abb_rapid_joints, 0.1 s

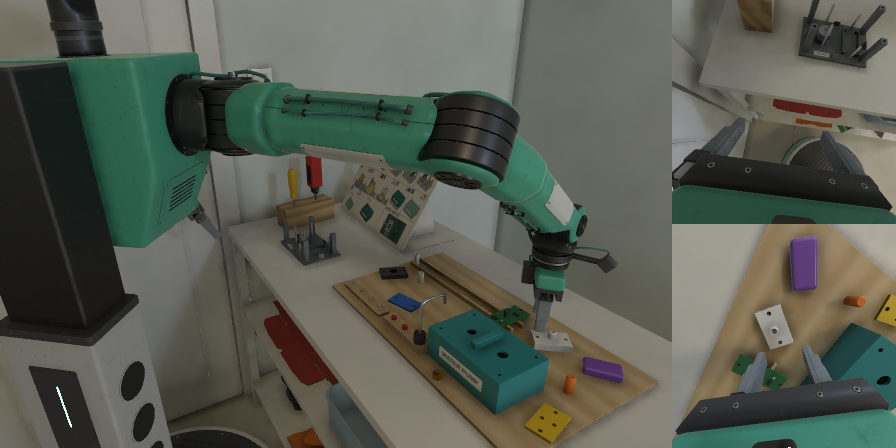R joints 86 116 -120 85 -84 58 -115, 159 -807 77, 0 1 -100, -99 16 0, 52. L joints 14 23 -43 124 28 -85 3, 450 35 96, 33 -41 -85, -78 -62 0, 110. Torso joints 703. Base. Camera -644 -571 610, 90 19 -40, 20 -98 -3
T_ROB_R: MoveAbsJ [86.3,116.2,-119.6,84.6,-84.4,57.7,-114.5], vmax, fine, tool0;
T_ROB_R: g_MoveTo 52.3;
T_ROB_L: MoveAbsJ [14.3,23.0,-42.5,124.4,27.7,-84.6,3.2], vmax, fine, tool0;
T_ROB_L: g_MoveTo 110.0;
Set_torso [703.3];
Set_base [0.0,0.0,0.0];

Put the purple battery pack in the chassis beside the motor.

T_ROB_R: MoveAbsJ [90.9,115.3,-123.6,71.8,-79.3,59.2,-123.7], vmax, fine, tool0;
T_ROB_L: MoveAbsJ [14.2,23.0,-42.5,124.3,27.7,-84.5,3.1], vmax, fine, tool0;
Set_torso [704.3];
